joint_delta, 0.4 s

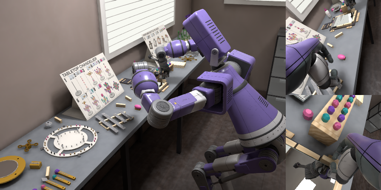R joints 142 38 -114 77 91 -91 125, 606 -260 29, -5 31 -95, 2 -95 -31, 2, tips 18 34 106, 19 57 108, 6 45 65, -10 42 58. L joints 122 76 -64 120 100 -72 1, 471 229 153, 0 0 -100, -70 71 0, 11, tips 17 -29 106, 18 -65 108, 7 -44 74, -10 -40 66. Torso joints 255. Base. Camera -290 1344 827, 50 -74 -45, -84 -54 -3

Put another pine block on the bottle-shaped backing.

R501496490500503510503499t500504498i501495498m500500500r500500500 L501499501500500499501501t500500500m500500500r500500500 B500500500
